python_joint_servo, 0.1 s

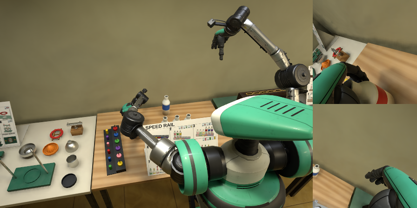R joints 137 17 -78 63 -94 106 -129, 497 -57 606, 0 0 -100, 100 -9 0, 96, tips 15 -12 123, 21 106 124, 4 106 125, -13 107 122, -28 104 102. L joints 100 40 -118 63 66 -70 97, 638 406 109, 0 0 -100, -43 -90 0, 48, tips 15 -14 124, 24 -77 125, 6 -78 125, -9 -41 58, -21 -41 52. Torso joints 281. Base. Camera -334 378 1049, 74 -12 -66, -16 -99 0
right.servo_j([2.385, 0.290, -1.369, 1.108, -1.635, 1.850, -2.259])
right.gripper.move(0.096)
right.move_thumb(0.015, -0.012, 0.123)
right.move_index(0.021, 0.106, 0.124)
right.move_middle(0.004, 0.106, 0.125)
right.move_ring(-0.013, 0.107, 0.122)
right.move_little(-0.028, 0.104, 0.102)
left.servo_j([1.744, 0.702, -2.058, 1.091, 1.151, -1.228, 1.695])
left.gripper.move(0.048)
left.move_thumb(0.015, -0.014, 0.124)
left.move_index(0.024, -0.077, 0.125)
left.move_middle(0.006, -0.078, 0.125)
left.move_ring(-0.009, -0.041, 0.058)
left.move_little(-0.021, -0.041, 0.052)
torso.move(0.281)
base.move(0.000, 0.000, 0.000)

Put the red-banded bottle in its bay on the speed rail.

right.servo_j([2.385, 0.291, -1.369, 1.109, -1.635, 1.850, -2.258])
left.servo_j([1.760, 0.712, -2.055, 1.113, 1.149, -1.245, 1.696])
left.gripper.move(0.033)
left.move_thumb(0.017, -0.040, 0.119)
left.move_index(0.023, -0.065, 0.123)
left.move_middle(0.006, -0.065, 0.122)
left.move_ring(-0.010, -0.042, 0.056)
